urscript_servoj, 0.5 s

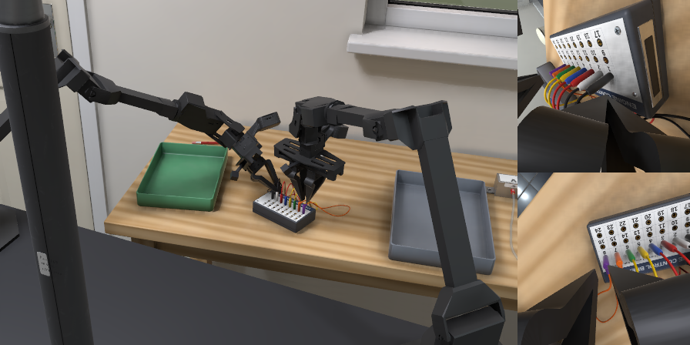R joints 46 34 76 -3 69 66, 416 -113 75, 6 -2 -100, 31 95 0, 10. L joints 39 51 66 64 48 -47, 461 -35 47, -7 -80 -59, 70 38 -60, 0. Camera -686 -433 809, 80 31 -51, 38 -93 3
servoj([0.8097, 0.5851, 1.3228, -0.0598, 1.2090, 1.1458]) # right
rq_move(215) # right
servoj([0.6875, 0.8874, 1.1525, 1.1221, 0.8353, -0.8227]) # left
rq_move(255) # left

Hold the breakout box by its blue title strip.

servoj([0.8115, 0.5973, 1.3233, -0.0663, 1.1943, 1.1527]) # right
servoj([0.6876, 0.9021, 1.1370, 1.1213, 0.8328, -0.8185]) # left
